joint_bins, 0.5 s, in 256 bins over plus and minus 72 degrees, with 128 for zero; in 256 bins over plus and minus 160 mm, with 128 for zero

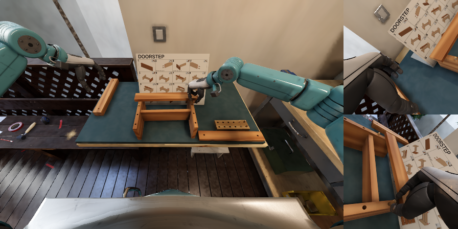R joints 80 39 -83 92 78 -52 4, 534 -112 174, 0 1 -100, 64 77 0, 6, tips 15 31 124, 15 63 126, 7 43 73. L joints 65 59 -43 98 70 -77 12, 535 332 277, 0 0 -100, -95 32 0, 72, tips 15 -3 124, 21 -90 125, 4 -90 125. Torso joints 407. Base. Head 0 52. Camera 114 0 582, 62 0 -78, 0 -100 0

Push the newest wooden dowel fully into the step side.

125 132 128 131 126 131 127 16 128 128 128 128 127 128 128 128 128 128 128 128 128 128 128 128 191 128 128 128 128 128 128 128 128 128 128 128 128 128 128 128
